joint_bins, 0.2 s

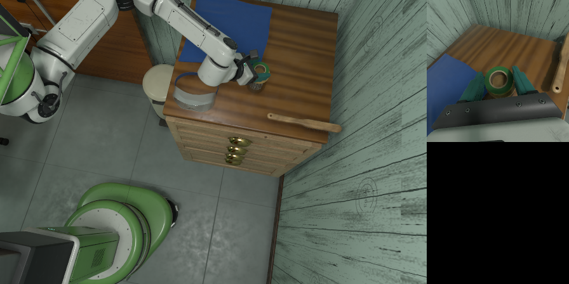R joints 16 95 101 100 -37 -62 96, 651 -566 124, 50 -65 -58, -79 -61 -1, 61. Torso joints 440. Camera 119 -500 987, 27 5 -96, 19 -98 0

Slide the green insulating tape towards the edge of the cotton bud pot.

128 129 127 128 127 128 129 152 128
